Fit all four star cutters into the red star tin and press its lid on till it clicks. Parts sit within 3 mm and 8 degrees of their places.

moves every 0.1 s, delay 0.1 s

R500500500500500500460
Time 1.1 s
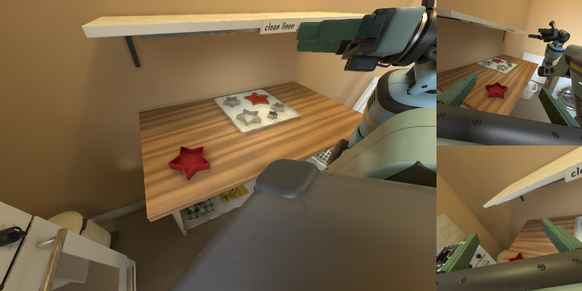C544 R541512334412508546546530583110e603583321 L439537267567507574574507433110e389542151

R500507506500501499460
R501517515499502497460
R501529524499502495460
R500538531499503494460
R499543535498504493470
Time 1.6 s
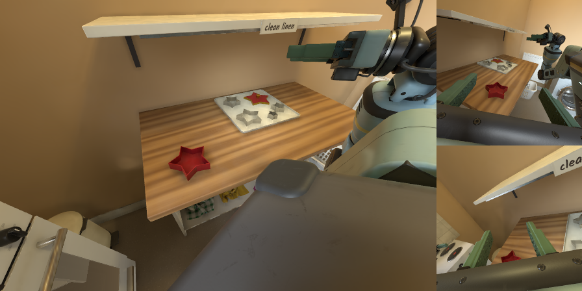C544 R541522342413513548550528582053e601589318 L439537267567507574574507433110e389542151

R499544536497505492500
R498543536497505491500
R498543536496506490500
R497543537494507489500
R497543537493508488500
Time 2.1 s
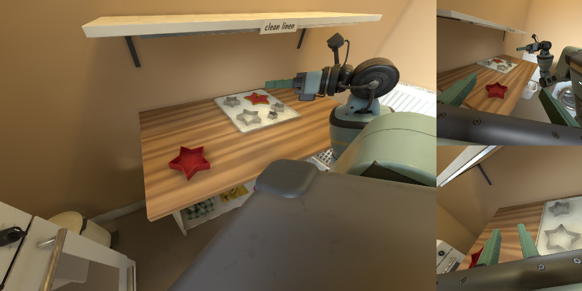C544 R540546361422530554562524575030e598601308 L439537267567507574574507433110e389542151

R497540535492509487500
R497535532491509487500
R497530527490509487500
R498526522490510487500e507479517
R500521517490510487500e506477518
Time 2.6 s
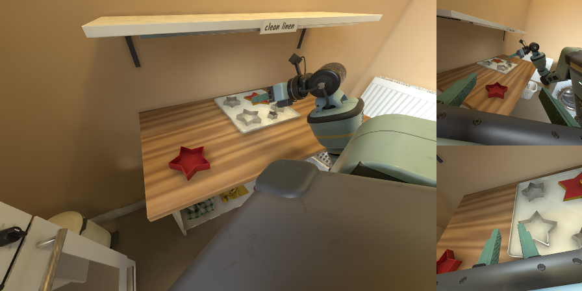C544 R538567378442557558577518561030e603596309 L439537267567507574574507433110e389542151

R501518513489510487500e506474519
R501515509489509487500
R502513506489509488500
R503511503489509489500
R504509500489509489500
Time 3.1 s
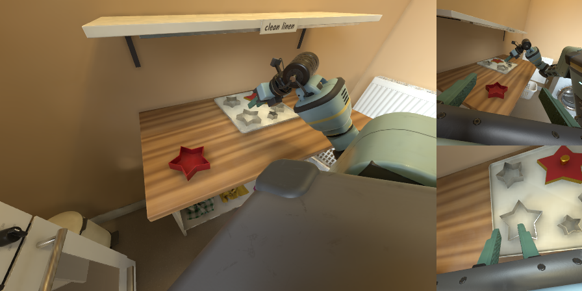C544 R539576384468579552590508543030e606581320 L439537267567507574574507433110e389542151

R505506498490508490500e508462513
R505503498493506492500e509465509
R503502498496504495500e504479505
R501501499
hold
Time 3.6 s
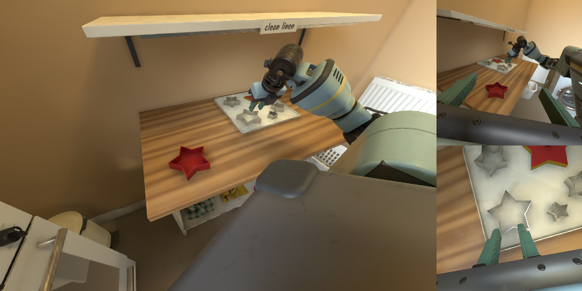C544 R541578383486589544595499531030e609565326 L439537267567507574574507433110e389543151

hold
R500501501
R498506507
R497512514499499500500
R497516517
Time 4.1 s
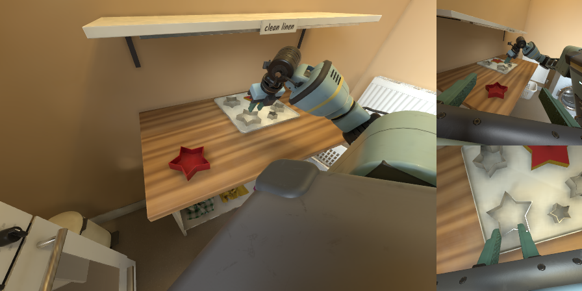C544 R541581385486589543595500531030e608565326 L439537267567507574574507433110e389543151

R497518516500499501500
R498519511
R499519506
R499517503
R500514501
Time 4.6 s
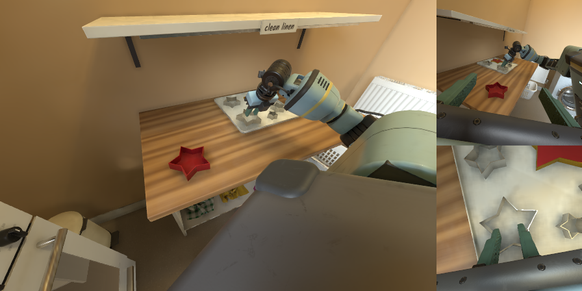C544 R540591391485589542594500533030e608566326 L439537267567507574574507433110e389543151

R500509500
R500503500500500500516
R500500500
hold
hold
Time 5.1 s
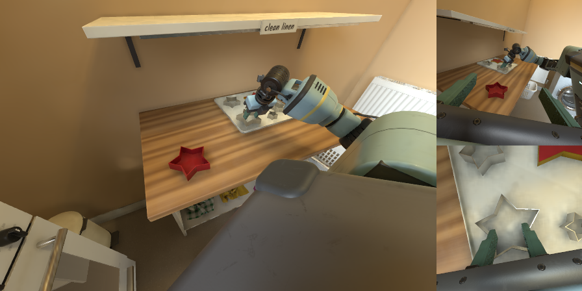C544 R540594391485589542594500533043e608568325 L439537267567507574574507433110e389543151

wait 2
R500487500
R498475497
R487473486500498500500
R476478474500496500500
R469485466500495500500e492492509
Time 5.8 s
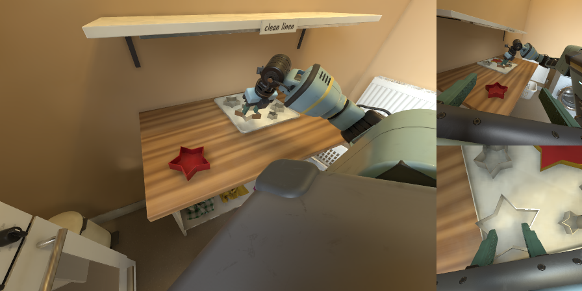C544 R536585387484589542594500535043e607563328 L439537267567507574574507433110e389543151

R466493462500494500500e485502510
R465499461500494500500e480511510
R465500462499494500500e475515511
R465500461499494500500e473508513
R465499461500494500500e476501513
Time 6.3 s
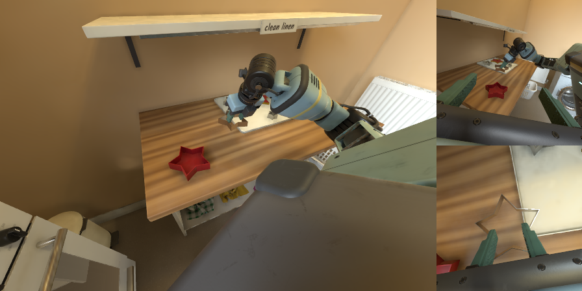C544 R517581367480589540590500545043e598564333 L439537267567507574574507433110e389542151

R465499461500494501500e473498513
R465500460499495501500e469496514
R466501460499495500500e466495514
R467500461499494500500e464493513
R467501461499494500500e462490512
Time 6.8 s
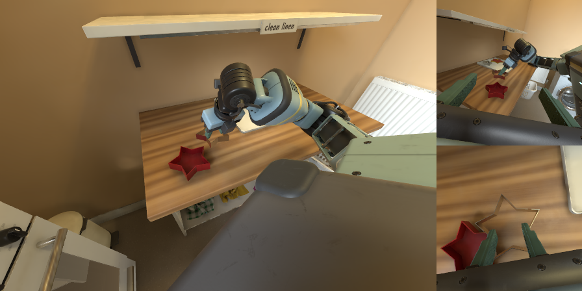C544 R498581345475589538584501553043e582563341 L439537267567507574574507433110e389543151

R470502462499495500500e463488510
R476505470499496500500e472490507
R484507480499497500500e480493503
R492505490e491497502
hold
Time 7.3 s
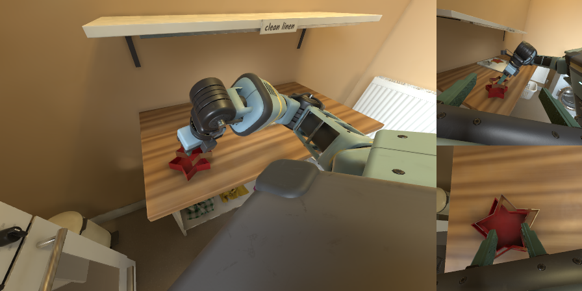C544 R485583329473590535580501560043e565558345 L439537267567507574574507433110e389542151

hold
hold
hold
R493505496501500500500e494498501
R488511493501500501500e489497501
R490515495e494501500
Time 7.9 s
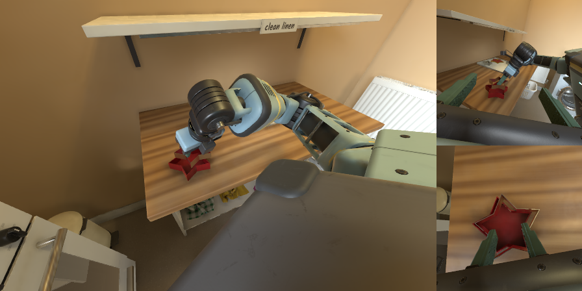C544 R484584328473589535580501560043e563558345 L439537267567507574574507433110e389542151

R496516498
R500516500
R501516500
R500510500
hold
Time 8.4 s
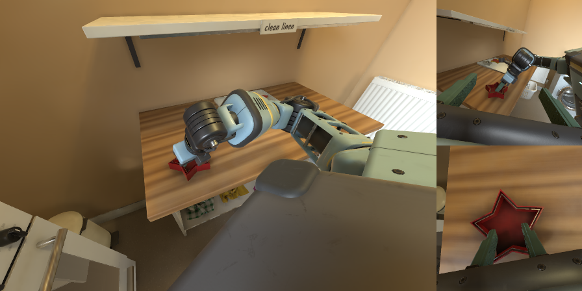C544 R481593327472589536580501560043e562560345 L439537267567507574574507433110e389543151

hold
R500501500500500500490
hold
hold
hold
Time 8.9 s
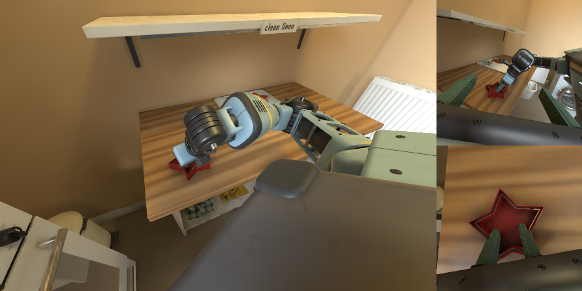C544 R481594327472589536580501560033e562561345 L439537267567507574574507433110e389543151

R500493501
R501481501
R506476511500500500484
R513479528
R518486542
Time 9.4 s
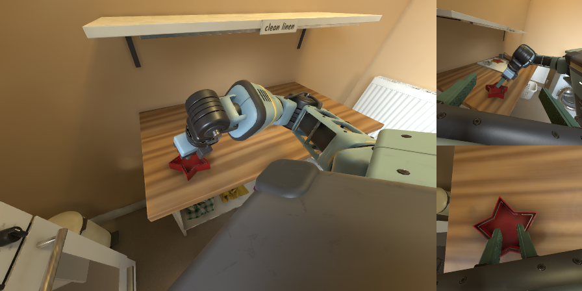C544 R482587329472589536580501560027e563558345 L439537267567507574574507433110e389543151

R520493547
R520498548501499500500
R520499548
R520499548501500501500e529490492
R520499548e526490492
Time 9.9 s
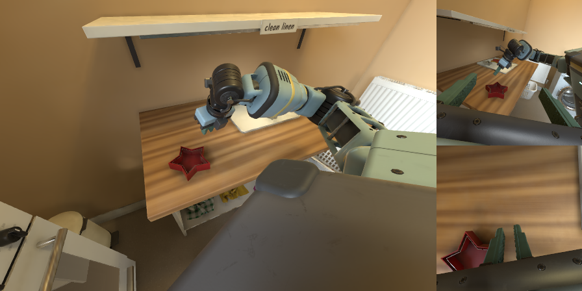C544 R494583356472589536580501561017e583553342 L439537267567507574574507433110e389542151

R520499548
R521500548501500500500
R521500547
R520499547501500501500
R520500548
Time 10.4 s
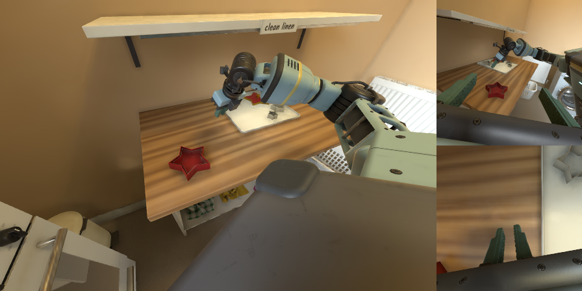C544 R505583383471588537580501561017e593549339 L439537267567507574574507433110e389543151

R521500549501500500500
R520499548501499500500
R520499547
R519500547501500500500
R519501546502500500500e486498506
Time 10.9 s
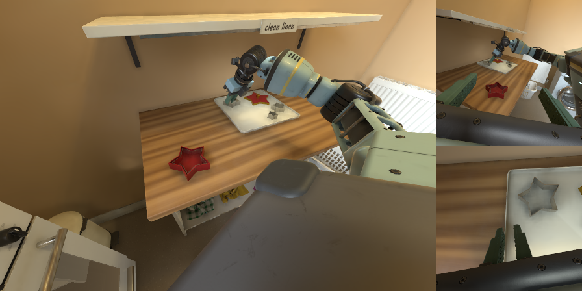C544 R517583409470588537579501561017e591550340 L439537267567507574574507433110e389543151

R517503540
R512504530
R506505518
R502502507
hold
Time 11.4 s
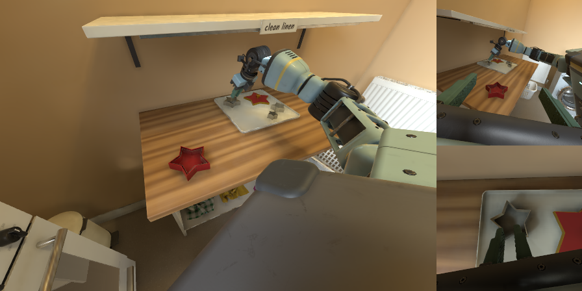C544 R524585426470588538579500562017e584550342 L439537267567507574574507433110e389542151

hold
R498507504
R496513509
R495516509
R496516506500500501500
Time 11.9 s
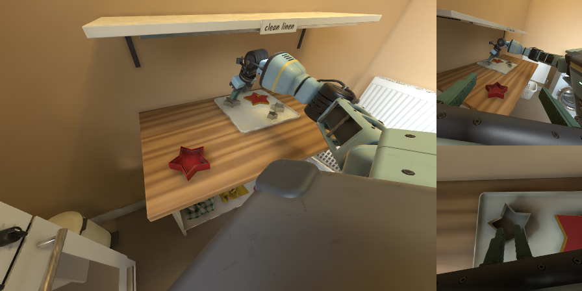C544 R522589428471588538579500562017e581551343 L439537267567507574574507433110e389543151

R499515502
R500513500
R500508500
R500503500500500500516
hold
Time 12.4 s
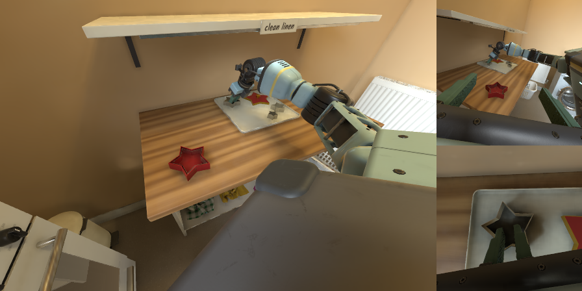C544 R522595429470587538579500561017e580553343 L439537267567507574574507433110e389543151

R500500500
hold
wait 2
R500487500
R499475497
R493472482
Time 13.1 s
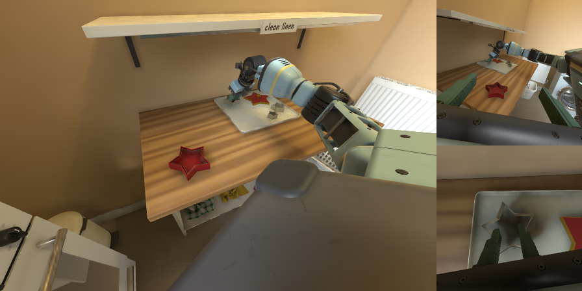C544 R522591429470587538579501561030e580553343 L439537267567507574574507433110e389543151

R486477465
R483487455
R481495452
R480499451
R480501451499501500500
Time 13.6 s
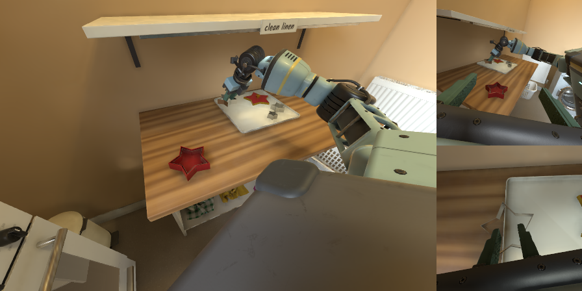C544 R513583408470587539579500561030e589550341 L439537267567507574574507433110e389543151

R480501450
R480501450
R480501451
R480501451
R480501451500500500500e493501503
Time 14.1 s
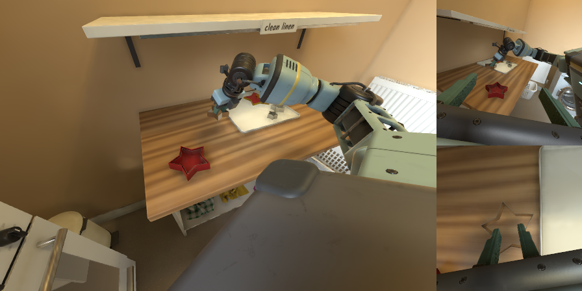C544 R503583381470587539580500560030e592550339 L439537267567507574574507433110e389543151

R480501451e488501505
R480501451e482502507
R480501451499501500500e477506508
R480500451
R480501452
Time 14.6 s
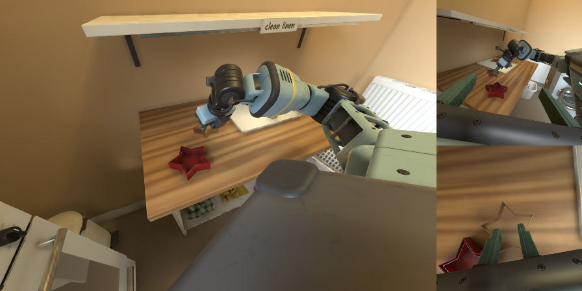C544 R492583354470587540580501559030e585551342 L439537267567507574574507433110e389543151

R481503453
R482503455
R486505465
R490507476
R495505488
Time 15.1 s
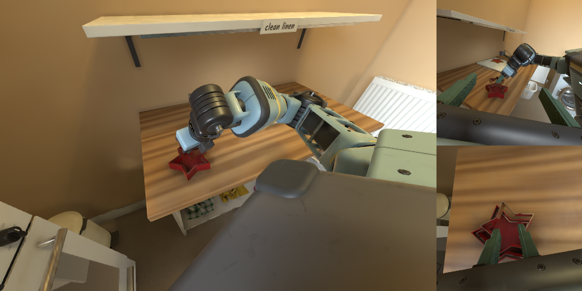C544 R483585331470587540580501559030e566557345 L439537267567507574574507433110e389542151

R499502496500500500500
hold
hold
R498505497
R496510494500500501500e496504499
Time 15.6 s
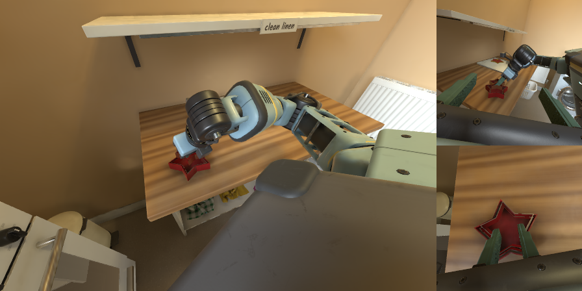C544 R482586329470587540581501559030e563558345 L439537267567507574574507433110e389542151

R497513495e498504499
R499514498e502505499
R500515500
R500513500
R500508500
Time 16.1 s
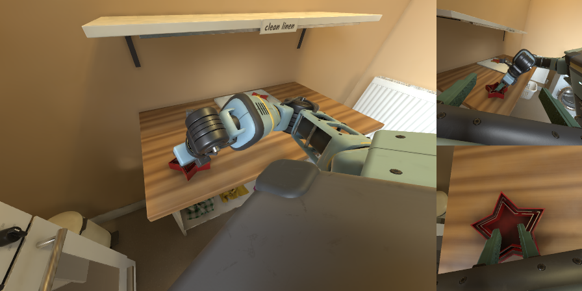C544 R481593327469586540580502559030e562561345 L439537267567507574574507433110e389542151

R500502500
hold
hold
R500501500500500500490
hold
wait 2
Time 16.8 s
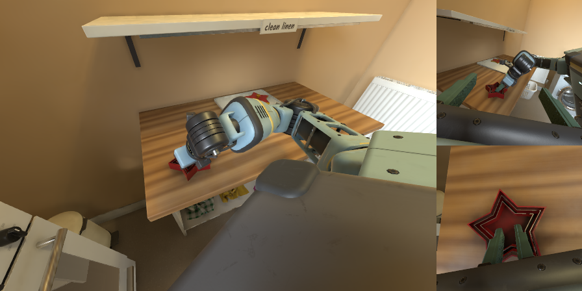C544 R481595327469586540580501559020e563562344 L439537267567507574574507433110e389542151

R500492501
R501479502
R509474511500502500480
R521479526500505500500
R531487538500507500500
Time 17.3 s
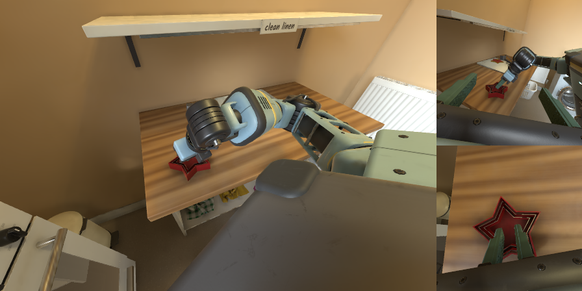C544 R481589328469586540581502559020e564558345 L439537267567507574574507433110e389542151

R536495542499507500500
R538499542499507499500e550484488
R538500541500507499500
R539500540500507500500
R541500539500507500500
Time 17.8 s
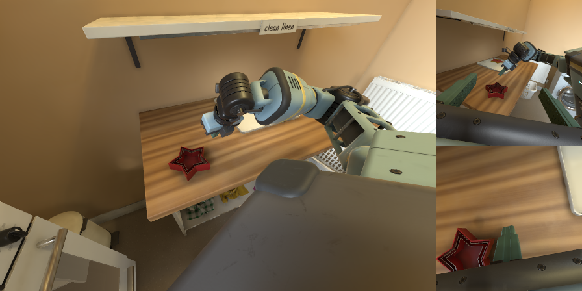C544 R501585352476587543588501547000e589551340 L439537267567507574574507433110e389543151

R541499538500507500500
R541500537500508500500
R542500536500508500500
R543500536500507500500
R544500535499507499500
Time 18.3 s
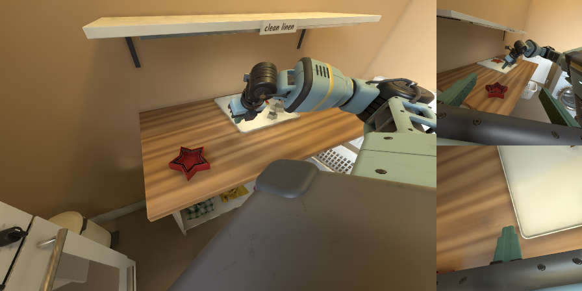C544 R524585373482587545594501534000e609543329 L439537267567507574574507433110e389543151

R544500533500507499500e517491485
R545500533500507500500e515493485
R546500532500508500500
R546500532500508500500
R546500531500508500500
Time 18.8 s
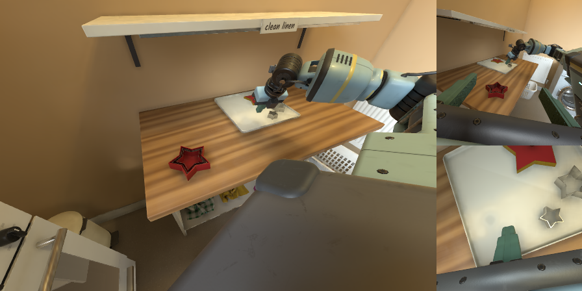C544 R549584391489588547598501521000e618537321 L439537267567507574574507433110e389542151

R547501530500508499500
R546501529500508499500
R540503525500507500500
R530505519500506500500
R518505511500504499500
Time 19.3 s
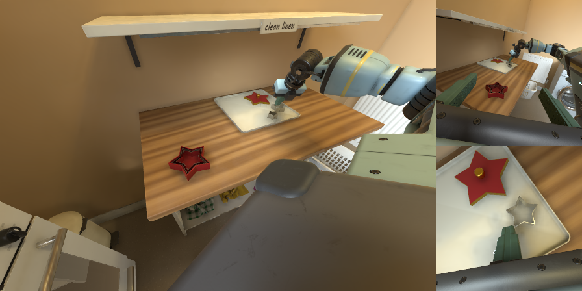C544 R574585407496588547600501507000e621534318 L439537267567507574574507433110e389542151

R507503504
hold
R500500500500500500500
hold
R500500500
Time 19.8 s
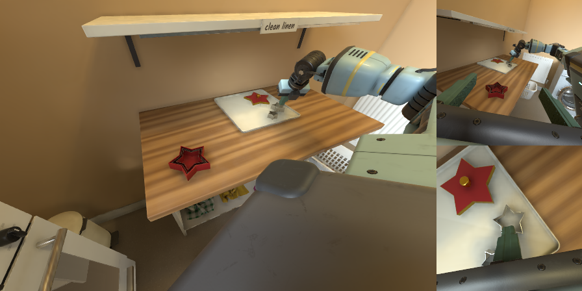C544 R579586410499588547600500503000e620535318 L439537267567507574574507433110e389542151

R500502503
R500506510
R500510513
R501513511
R501514506
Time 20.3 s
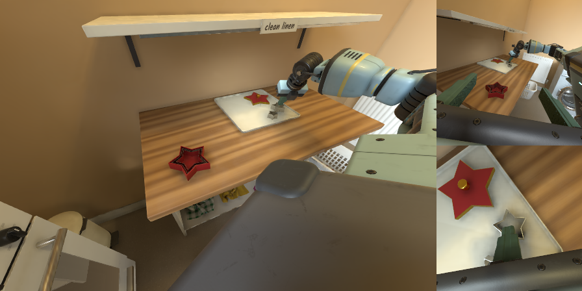C544 R579589413499588547600500503000e618536321 L439537267567507574574507433110e389542151

R500513502
R500509501
R500505500
R500502500500500500520
hold
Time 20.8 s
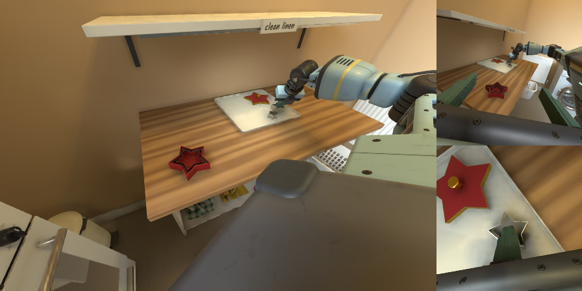C544 R579595415499588547600500503000e617537322 L439537267567507574574507433110e389542151

hold
hold
hold
hold
R500487500
R497475498
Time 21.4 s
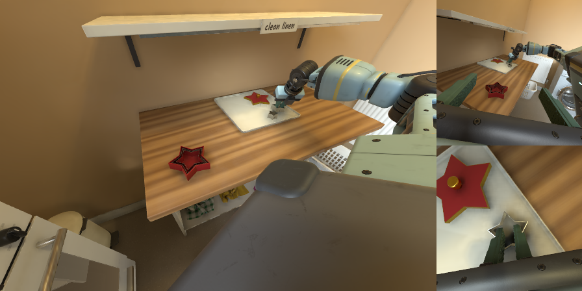C544 R579594415499588547600500503017e617537322 L439537267567507574574507433110e389542151

R485473488500497500500
R471478479500495500500e503501498
R462486473500494500500
R458494470500493500500
R458500469499492500500
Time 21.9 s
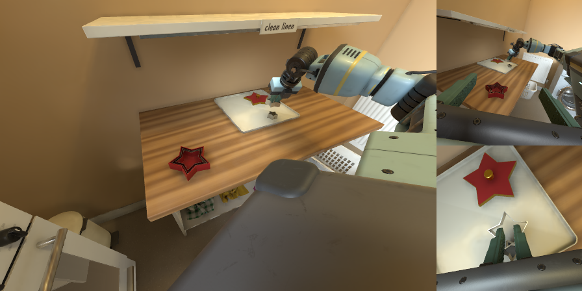C544 R565583406495588547599500511017e618537321 L439537267567507574574507433110e389542151

R458500469500492500500
R458501468500493500500
R458501467499493500500
R458500468499493500500
R459500468500493500500
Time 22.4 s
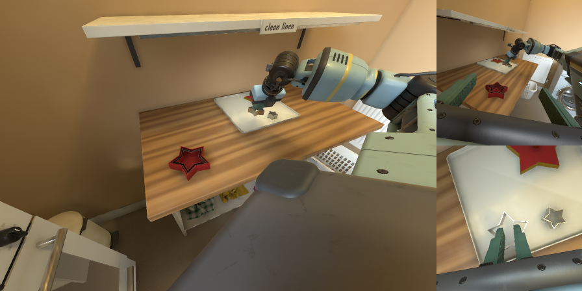C544 R545583390489588546597500523017e616538323 L439537267567507574574507433110e389543151

R459501467500493500500
R460501466500493500500
R460500466500493500500
R460500465499493500500
R460500465499493501500e471511518
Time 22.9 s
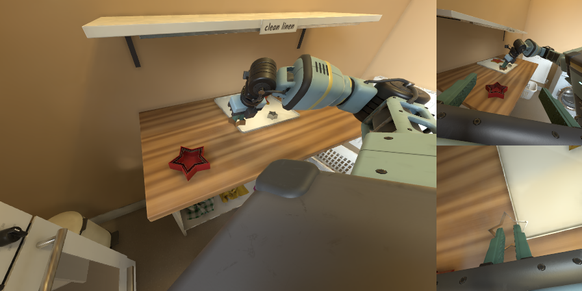C544 R520583369483588544593500537017e606544331 L439537267567507574574507433110e389542151

R462501465500494500500
R463500464500494500500
R462501463500493500500
R463501463500493500500
R464501462500493500500
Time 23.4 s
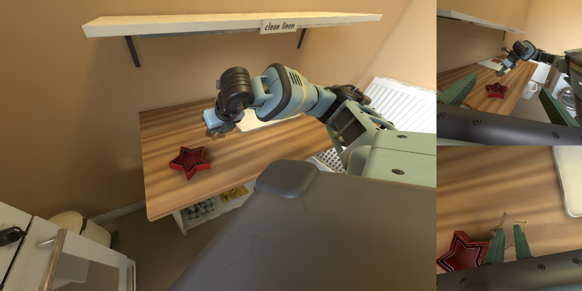C544 R499583349477588541587500549017e587551341 L439537267567507574574507433110e389542151

R465501462500493500500e455508510
R468503464499494500500
R475505472500495500500
R483507481500496500500
R492505490
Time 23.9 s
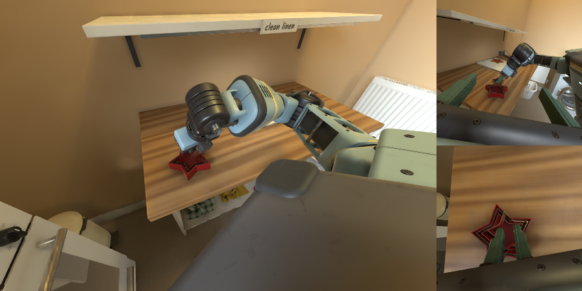C544 R482585331472588539581500558017e564556346 L439537267567507574574507433110e389542151

R498502497
hold
hold
R499506499
R497511497
R497513498
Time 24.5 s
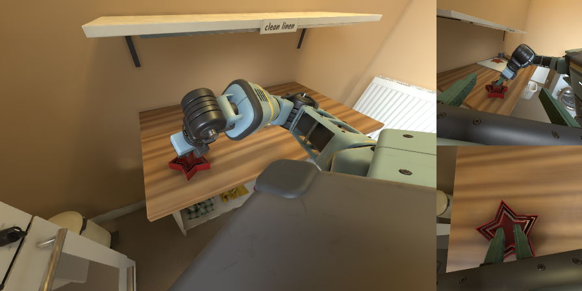C544 R481586329472588538581500559017e561558345 L439537267567507574574507433110e389542151

R499514500
R500514500
R500512500
R500507500
hold
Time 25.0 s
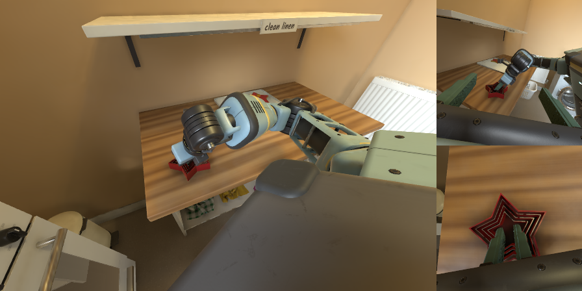C544 R480594328472588538581500559017e561562345 L439537267567507574574507433110e389542151

hold
R500500500500500500492
R500500500500500500492
R500500500500500500492
R500500500500500500492
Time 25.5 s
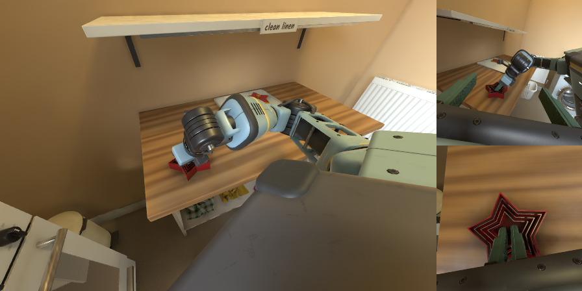C544 R480595329472588538581500559008e561562344 L439537267567507574574507433110e389542151

hold
hold
R500498500
R501487500
R504476504
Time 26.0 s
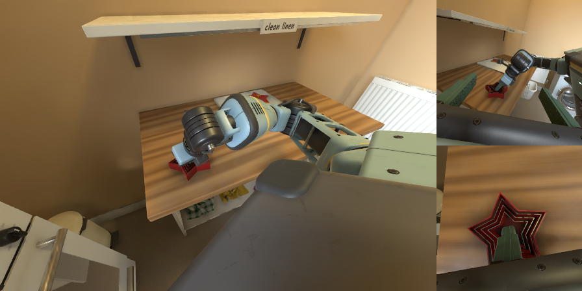C544 R480594328472588538581500559000e561562344 L439537267567507574574507433110e389542151

R514476517500501500500
R526482531500502500500e539482499
R534490537499502500500e553483495
R537496538499502500500e554486490
R538500537500502500500e553487485
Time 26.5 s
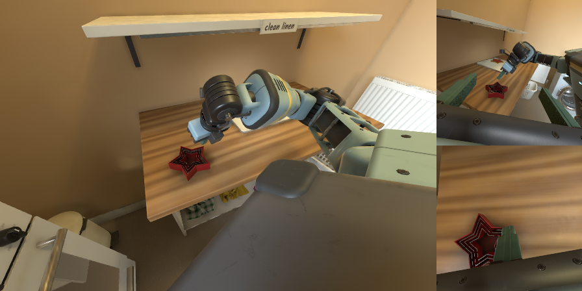C544 R492584342473588538582501557000e576554344 L439537267567507574574507433110e389542151

R539500536500502500500
R540500535500502500500
R541500534500502500500
R543500533500502500500
R544500531500502500500
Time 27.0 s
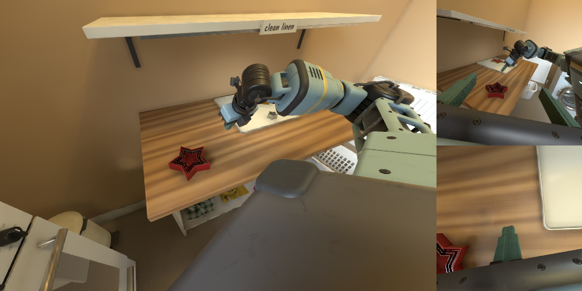C544 R514585362474589539584501554000e602546334 L439537267567507574574507433110e389543151

R544500530500502500500
R545500529500502500500e526486476
R545500528500502500500e523487476
R546500527500502500500e520487477
R547501525500502499500
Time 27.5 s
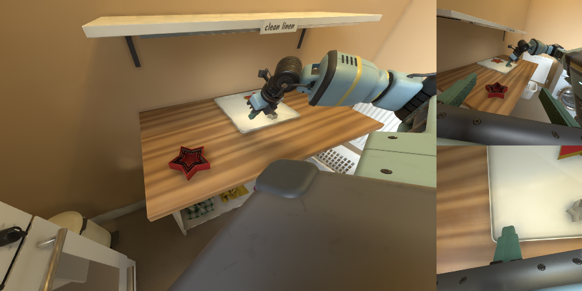C544 R539584378476589539586501551000e619537320 L439537267567507574574507433110e389543151

R547501525500502499500
R547500524500503500500
R545502522
R536504516500502500500
R524506511
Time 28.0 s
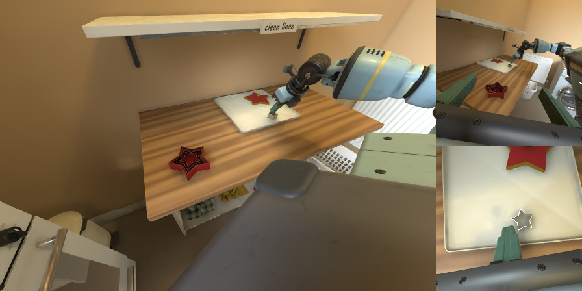C544 R563585390478589540588501548000e626531310 L439537267567507574574507433110e389542151

R512504506
hold
hold
hold
hold
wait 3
